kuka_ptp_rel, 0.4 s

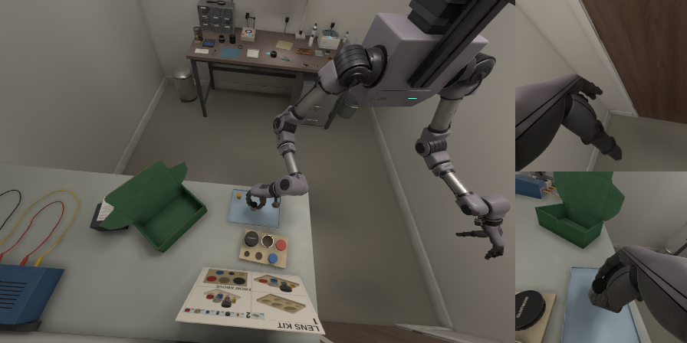R joints -13 27 102 -13 -100 136, 312 -540 112, 26 -19 -95, -60 -80 0, 24, tips 15 26 124, 22 66 125, 5 66 125, -12 41 58, -27 39 53. L joints 12 16 80 -3 -52 36, 573 430 109, 16 -4 -99, -85 -51 -11, 96, tips 15 12 123, 26 -105 124, 5 -106 125, -16 -106 122, -40 -102 103. Torso joints 739. Base. Camera 620 -614 938, -50 11 -86, 10 99 7

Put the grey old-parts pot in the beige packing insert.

R: PTP_REL {A1 13.61, A2 -5.00, A3 -12.75, A4 -5.88, A5 7.37, A6 -11.80}
R: GRIP(9.4)
